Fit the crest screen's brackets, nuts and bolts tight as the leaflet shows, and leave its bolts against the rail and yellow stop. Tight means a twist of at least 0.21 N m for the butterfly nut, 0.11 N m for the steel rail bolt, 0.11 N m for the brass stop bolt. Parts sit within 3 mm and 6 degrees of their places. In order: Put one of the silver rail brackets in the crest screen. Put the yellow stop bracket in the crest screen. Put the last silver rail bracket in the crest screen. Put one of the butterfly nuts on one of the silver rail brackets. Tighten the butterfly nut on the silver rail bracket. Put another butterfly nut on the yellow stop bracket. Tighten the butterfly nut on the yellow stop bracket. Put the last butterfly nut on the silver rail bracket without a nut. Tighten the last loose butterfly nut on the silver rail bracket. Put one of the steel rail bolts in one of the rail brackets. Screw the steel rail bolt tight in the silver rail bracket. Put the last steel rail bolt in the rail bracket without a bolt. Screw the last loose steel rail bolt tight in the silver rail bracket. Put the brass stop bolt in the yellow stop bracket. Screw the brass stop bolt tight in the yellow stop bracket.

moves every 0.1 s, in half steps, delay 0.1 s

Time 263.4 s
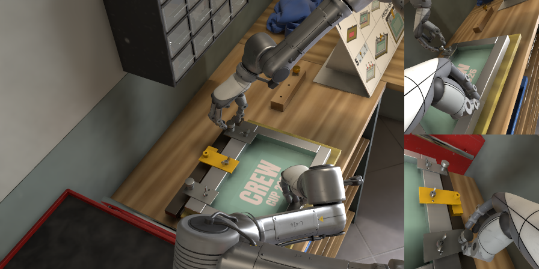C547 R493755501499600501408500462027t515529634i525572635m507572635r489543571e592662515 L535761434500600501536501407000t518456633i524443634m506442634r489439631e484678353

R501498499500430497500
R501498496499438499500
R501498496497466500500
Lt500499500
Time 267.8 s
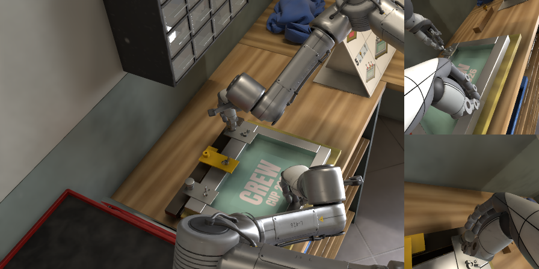C547 R493755500501600501455499589024t515529634i526570635m507570634r489546561e581672511 L535761434500600501536501407000t518455633i524443634m506441634r489439631e484678352

R503500500497402500500
R503500500499402501500i500501500m500502500r500498505
R503502500499402501500t500500501m500502501r500497507e555488520
R501500501497404500500i500501500r500497507
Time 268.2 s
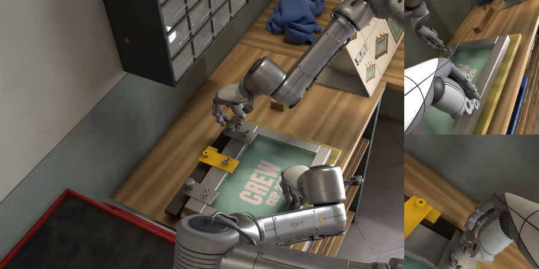C547 R493755500501600501407500537026t515529633i526571635m507571634r489544565e594669517 L535761434500600501536501407000t518455633i524443634m506441634r489439631e484678352

R501498499496406499500m500501501r500499506
R500496500496424502500e475434477
R497494503497448503500e462438471
R496494504500462503500r500500501e466462475
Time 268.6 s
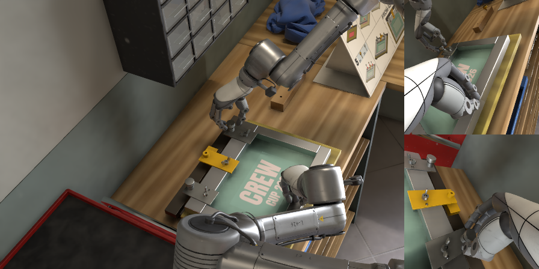C547 R494755500501600500401501485027t515529634i526571635m507572635r489543570e593660515 L535761434500600501536501407000t518456633i524443634m506441634r489439631e484678352

R499498501501466501500
R500498497501466499500
R501498496500462497500
R501500496500446497500
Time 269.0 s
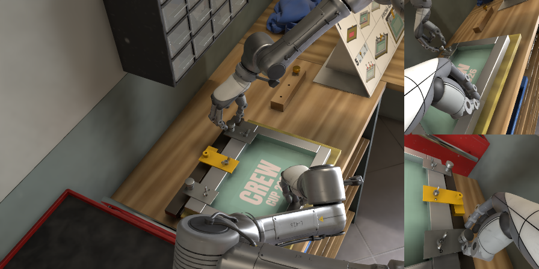C547 R493755500500600501410500456027t515529634i526571635m507572635r489543571e592663515 L535761434500600501536501407000t518455633i524443634m506441634r489439631e484678353

R500500497499430499500
R500498497499442499500
R501498499499472499500
hold
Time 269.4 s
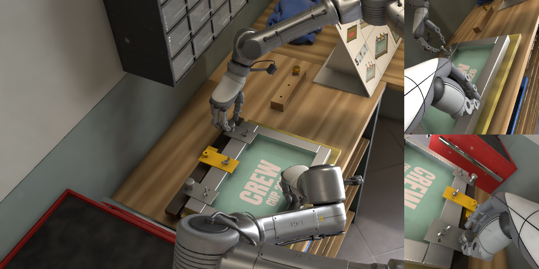C547 R493755500500600500433500426027t515529634i526571635m507572635r489543571e590675516 L535761434500600501536501407000t518456633i524443634m506442634r489439631e484678353

R501500499500500500500
hold
Rt500501500i499501500m500499500
R499500499500502500500t501504500i499497500m500496500
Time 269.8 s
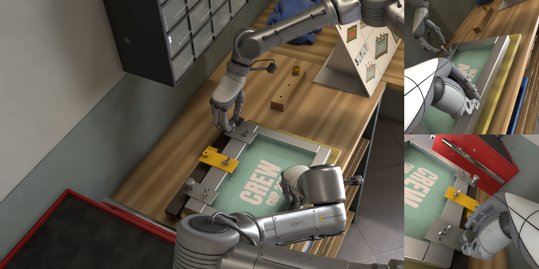C547 R493755500500600500433500426026t515529634i526572635m507572635r489543571e590675516 L535761434500600501536501407000t518456633i524443634m506442634r489439631e484678353

R497500497500506500500t501505500m500495500
R497498497501512499500t501505500i500496500m500495500
R499498499501520499500t500499500i500496500
R500500497500532500500t500504499i500499500m500498499
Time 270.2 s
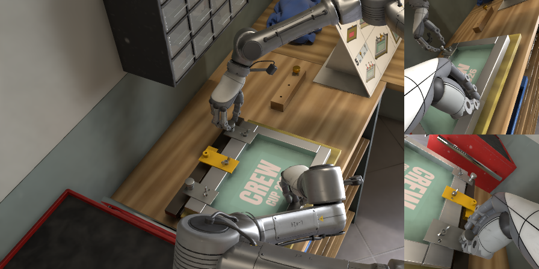C547 R493755500500600500426500432020t515532635i525568635m507567636r489543571e591674516 L535761434500600501536501407000t518456633i524443634m506442634r489439631e484678353

R501500499501542501500t501511497i500498499m500496498r500501498
R500498500501548501500t502517495i499496498m500494497r500500497e503446494
R499498499501550501500t501516495i499494498r500500497
R499498499501550501500t501516495i499493498m500494497r500500497e485436481
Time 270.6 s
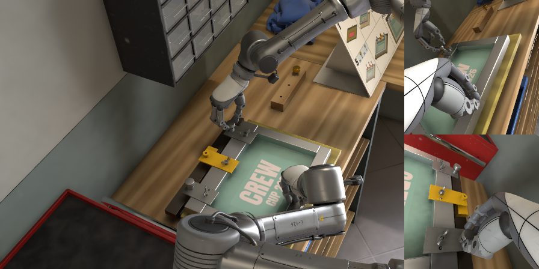C547 R493755501501600500410501457017t516534634i526568635m507566635r489544569e593666516 L535761434500600501536501407000t518456633i524443634m506442634r489439631e484678353

R500498497500546500500t501515495m500495498r500500497
R500498494499542501500t501515495r500500497
R500498494499540501500t501515495r500500497
R501498496500540503500t501516495r500501497
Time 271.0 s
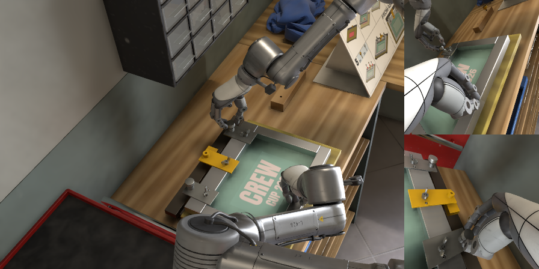C547 R493755501501600500401501489017t516534634i526568635m507565634r489544565e592659515 L535761434500600501536501407000t518456633i524443634m506442634r489439631e484678353

R498498496501546501500t501515495r500501497
R498498496500570500500t501515495
R498498496499596501500t501515495r500501498e473536494
R498498496500608503500t501515495
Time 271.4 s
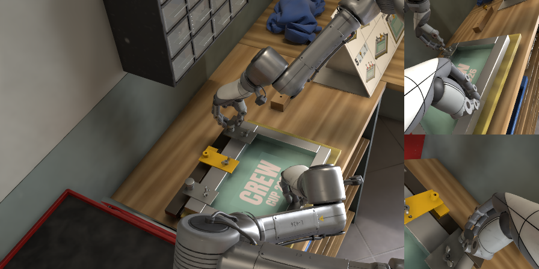C547 R493755501501600500405501533017t516534634i526568635m507565634r489545562e596668518 L535761434500600501536501407000t518456633i524443634m506442634r489439631e484678352

R496498496501610501500t501516495r500501499e428518470
R496498496501610499500t501516496r499501499
R497498497501610499500t501516496e408514450
R496498499501610499500t501517495m500496499
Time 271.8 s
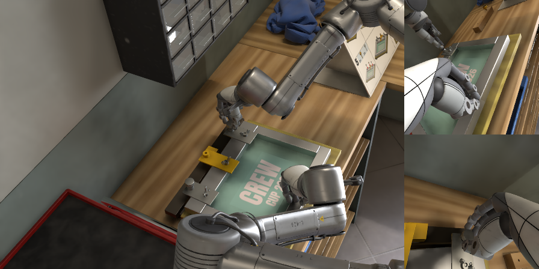C547 R493755500498600499468500595017t516533634i526567635m507565634r489546560e579673510 L535761434499600501536501407000t518456633i524443634m506441634r489439631e484678352

R496498499501610496500t502517495
R496498499501610496500t502517495m500497499e416526438
R496498499501602496500t502517495
R499500499500564497500t502517495i499496499
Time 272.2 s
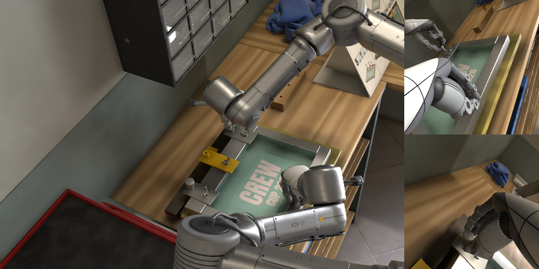C547 R493755500499600500545500589017t516533634i525566634m507566635r488546560e563678499 L535761434500600501536501407000t518455633i524443634m506441634r489439631e484678353

R500500500500524497500t502517495m500494498
Rt501516495
Rt501516495i499494498
Rt501512497i499496499m500495498
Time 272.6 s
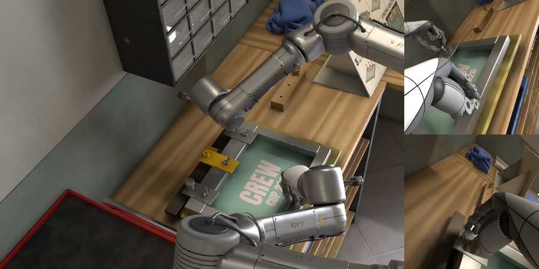C547 R493755500500600500554500584017t516534634i525567635m507566635r488546560e562679497 L535761434500600501536501407000t518455633i524443634m506441634r489439631e484678353

R500500500500496500500t500504499i500499499m500498499
R500500500500484500500t500499500i500501500m500501500
R499500501499452499500
R499500501499420499500t500499500i500501500m500501500e543478536
R503500500499406499500i500502500
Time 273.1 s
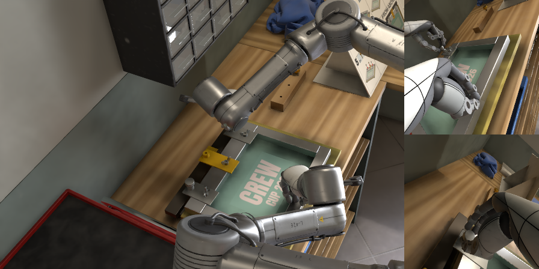C547 R492755500500600501531500595020t515532634i525568635m507568636r488546560e567676502 L535761434500600501536501407000t518456633i524443634m506441634r489439631e484678353

R504500498499402499500t500498499i500503500m500502499
R504500498499402499500i500502500m500503499e572484548
R506500500500402500500t500498500m500502500
R503500500499402501500t500499500
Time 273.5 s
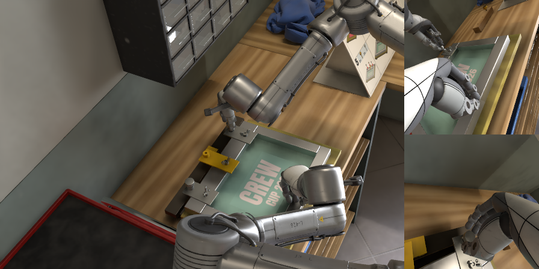C547 R492755500501600501469500595024t515530634i525571635m507570635r488546560e577673510 L535761434500600501536501407000t518456633i524443634m506441634r489439631e484678353

R503504500497400500500i500499500e574492534
R501500501497402500500i500500501m500501500r500498505
R503498500497404500500i500501501r501499506
R503498503497406500500r501499506e529470507
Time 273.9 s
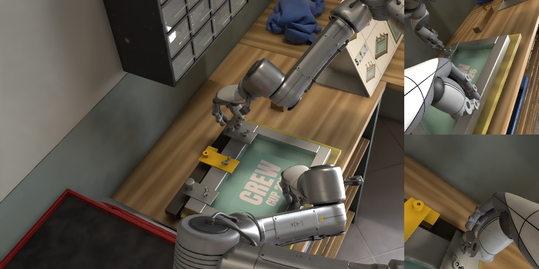C547 R493755500501600501409500542026t515529634i525571635m507571635r488545563e594670517 L535761434500600501536501407000t518456633i524443634m506441634r489439631e484678352

R503500500497410500500i500501500r500499506
R499496501499426501500r500499505
R497496503499446501500r500499504e465444474
R497496503499458501500t500500501e474476484
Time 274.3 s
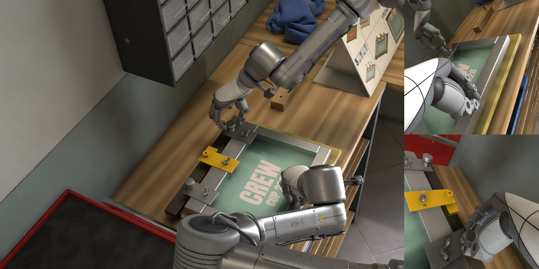C547 R493755500500600501402501483027t515529634i525572635m507572635r489544570e592658514 L535761434500600501536501407000t518456633i524443634m506441634r489439631e484678353

R497498500500462500500e496526504
R501500496500458497500
R501500499500444497500
R501498499500428500500
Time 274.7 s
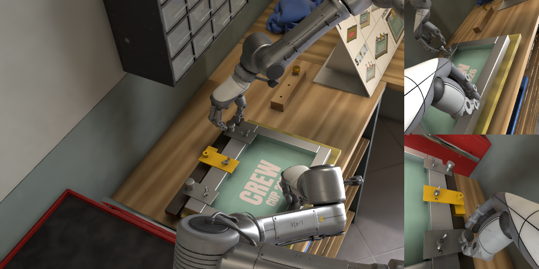C547 R493755500500600501409500458027t515529635i525572635m507572635r489543571e592664516 L535761434500600501536501407000t518456633i524443634m506441634r489439631e484678353

R501498496497440500500
R501498496499470499500
hold
hold
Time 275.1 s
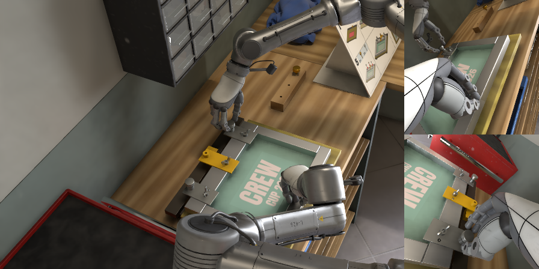C547 R493755500500600500433500426027t515529635i525572635m507572635r489543571e590676516 L535761434500600501536501407000t518456633i524443634m506441634r489439631e484678353

R500498500500500500500
R500500500
hold
R500500500500502500500t501505500i500496500m500497500
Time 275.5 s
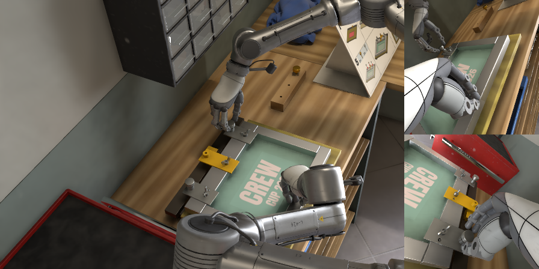C547 R493755500499600500433500426027t515529635i525572635m507572635r489543571e590676516 L535761434500600501536501407000t518456633i524443634m506441634r489439631e484678353

R500498500500506500500t501506500i500495500m500495500
R501498499500512500500t501506500i500495500
R500498497500520500500t500503499i500499500m500500499e501482499
R500500497501530499500t501509497i499496498m500498498r500500498
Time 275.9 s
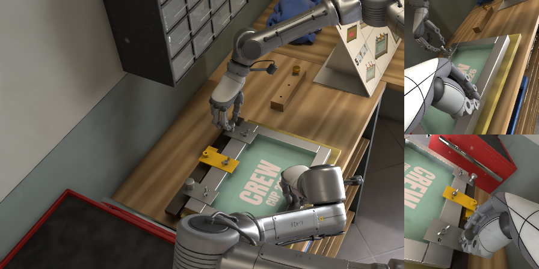C547 R493755500500600500428500431019t516533635i526568636m507568635r489543571e591674517 L535761434500600501536501407000t518456633i524443634m506441634r489439631e484678353

R500500497501540499500t501515495i499494498m500496498r500500497
R499498499500548500500t501516495i499493498m500495498r500500497
R499498499501550501500t501515496i499492498m500495499r500500497
R499498499501550501500t501515496r500500497
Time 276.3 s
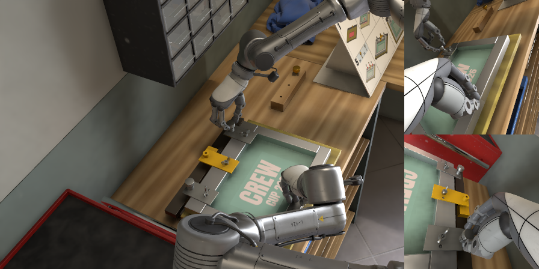C547 R493755501501600500410501456017t516534634i526568635m507567634r489543568e592663515 L535761434500600501536501407000t518456633i524443634m506441634r489439631e484678352

R500498497501544501500t501515496r500500497e489456488
R500498494499540501500t501515495r500501497
R498500496499540501500t501513496i498493498m499497499r500501497
R500500497499540501500t501515495m499496498r500501497
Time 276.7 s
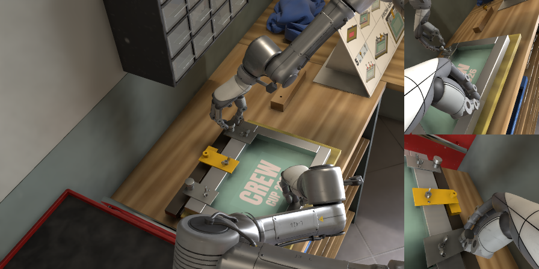C547 R493755500501600500401501487017t516534634i526567635m507566634r489544564e594661516 L535761434500600501536501407000t518456633i524443634m506441634r489439631e484678353

R500498497500542503500t501515495m500496498r500501497
R498500496500560500500t501515495e500538508
R497500497500588500500t501515495r500501498
R497500497501606501500t501515496r500501499e454530486
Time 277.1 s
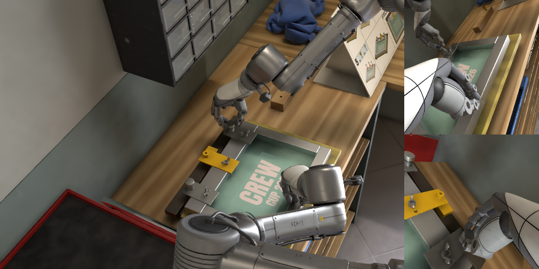C547 R493755500501600500404501527017t516534634i525568635m507566634r489545561e595669518 L535761434500600501536501407000t518456633i524443634m506441634r489439631e484678353

R497498497501610501500t501516496
R496498499501610499500t501516496e419514462
R496500499501610499500t501516495m500497499
R497498500501610499500t501516495e408516447
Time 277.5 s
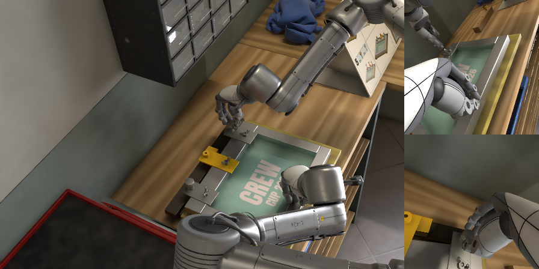C547 R493755500499600499453501588017t516533635i525567635m507565634r489546560e580673511 L535761434499600501536501407000t518456633i524443634m506441634r489439631e484678353

R497498500503610497500t501517495
R497500500503610497500t501517495
R499500499501608496500t501517494i500495498e424526438
R499500499500578497500t501517494 Lt499502501i500498501
